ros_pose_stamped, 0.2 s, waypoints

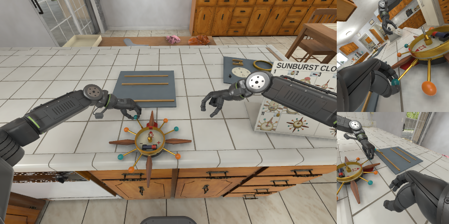R 500 -165 118, -35 36 -87, 83 54 -11, 31, tips 13 17 104, 19 61 105, 5 61 105, -8 34 55, -18 33 50. L 546 148 34, -2 -27 -96, -26 93 -25, 14, tips 12 -26 104, 20 -51 105, 4 -54 105, -8 -34 49, -17 -32 46. Base. Head -1 49. Camera 132 -1 544, 65 -1 -76, -1 -100 0
right_pose: {position: {x: 0.5001, y: -0.1650, z: 0.1181}, orientation: {x: -0.472, y: -0.843, z: -0.074, w: 0.249}}
right_gripper: {position: 0.0313}
right_thumb: {thumb_x: 0.0128, thumb_y: 0.0173, thumb_z: 0.1044}
right_index: {index_x: 0.0195, index_y: 0.0610, index_z: 0.1048}
right_middle: {middle_x: 0.0051, middle_y: 0.0613, middle_z: 0.1053}
right_ring: {ring_x: -0.0081, ring_y: 0.0337, ring_z: 0.0553}
right_little: {little_x: -0.0180, little_y: 0.0327, little_z: 0.0498}
left_pose: {position: {x: 0.5465, y: 0.1482, z: 0.0338}, orientation: {x: 0.130, y: -0.982, z: 0.132, w: 0.030}}
left_gripper: {position: 0.0143}
left_thumb: {thumb_x: 0.0123, thumb_y: -0.0256, thumb_z: 0.1042}
left_index: {index_x: 0.0202, index_y: -0.0513, index_z: 0.1048}
left_middle: {middle_x: 0.0044, middle_y: -0.0538, middle_z: 0.1053}
left_ring: {ring_x: -0.0081, ring_y: -0.0336, ring_z: 0.0493}
left_little: {little_x: -0.0172, little_y: -0.0316, little_z: 0.0456}
base: {forward: 0.0000, left: 0.0000, turn_left: 0.000}
head: {pan: -0.014, tilt: 0.856}

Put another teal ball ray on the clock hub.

right_pose: {position: {x: 0.4998, y: -0.1650, z: 0.1183}, orientation: {x: -0.472, y: -0.843, z: -0.074, w: 0.249}}
right_thumb: {thumb_x: 0.0124, thumb_y: 0.0167, thumb_z: 0.1044}
right_index: {index_x: 0.0195, index_y: 0.0607, index_z: 0.1047}
right_middle: {middle_x: 0.0051, middle_y: 0.0608, middle_z: 0.1052}
right_ring: {ring_x: -0.0081, ring_y: 0.0336, ring_z: 0.0553}
right_little: {little_x: -0.0175, little_y: 0.0329, little_z: 0.0492}
left_pose: {position: {x: 0.5416, y: 0.1456, z: 0.0336}, orientation: {x: 0.130, y: -0.982, z: 0.132, w: 0.030}}
left_gripper: {position: 0.0000}
left_thumb: {thumb_x: 0.0136, thumb_y: -0.0380, thumb_z: 0.1003}
left_index: {index_x: 0.0192, index_y: -0.0467, index_z: 0.1033}
left_middle: {middle_x: 0.0045, middle_y: -0.0460, middle_z: 0.1023}
left_ring: {ring_x: -0.0082, ring_y: -0.0338, ring_z: 0.0488}
left_little: {little_x: -0.0167, little_y: -0.0315, little_z: 0.0458}
